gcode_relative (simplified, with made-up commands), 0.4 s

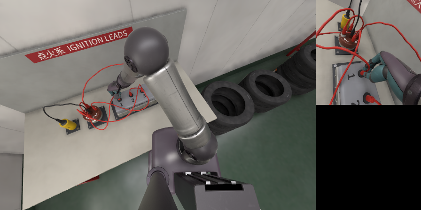R 397 413 152, -3 1 -100, 28 96 0, 1, tips 15 36 125, 25 50 126, 6 53 125, -10 40 66, -22 39 59. Base. Camera 3 155 836, 43 -1 -90, -2 -100 0

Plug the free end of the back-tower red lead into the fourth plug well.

G91 G1 X-0.3 Y0.0 Z-7.6 A0.0 B0.0 C0.0 S0.0
M100 (thumb) 3.4 26.7 -12.1
M100 (index) -4.4 -10.7 -5.8
M100 (middle) -1.1 -13.2 -6.7
M100 (ring) 0.0 0.0 -4.6
M100 (little) 0.6 0.3 -3.2
